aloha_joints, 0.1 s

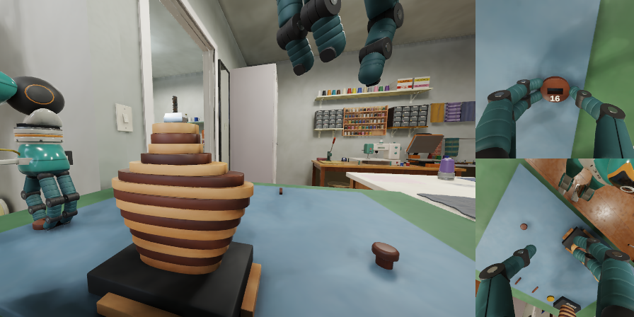R joints 130 63 -68 121 123 -95 -26, 332 -90 1106, 0 1 -100, -45 89 1, 58, tips 0 -38 145, 12 37 146, -12 37 147. L joints 93 85 -79 96 -82 78 105, 503 380 888, 0 0 -100, 28 96 0, 40, tips 0 31 145, 12 -26 146, -12 -27 146. Torso joints 433. Base. Head 0 5. Camera 195 0 1034, 100 0 -9, 0 -100 0
[1.618, 1.483, -1.374, 1.670, -1.434, 1.367, 1.829, 0.32, 0.000, 0.031, 0.145, 0.012, -0.026, 0.146, -0.012, -0.027, 0.146, 2.263, 1.099, -1.193, 2.117, 2.152, -1.656, -0.451, 0.46, 0.000, -0.038, 0.145, 0.012, 0.037, 0.146, -0.012, 0.037, 0.147, 0.433, 0.000, 0.000, 0.000, 0.000, 0.087]

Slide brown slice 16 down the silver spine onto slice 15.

[1.616, 1.486, -1.372, 1.675, -1.428, 1.363, 1.830, 0.20, 0.000, 0.017, 0.142, 0.012, -0.017, 0.144, -0.012, -0.018, 0.144, 2.264, 1.099, -1.193, 2.117, 2.153, -1.656, -0.451, 0.46, 0.000, -0.037, 0.145, 0.012, 0.036, 0.147, -0.012, 0.037, 0.147, 0.433, 0.000, 0.000, 0.000, 0.000, 0.090]
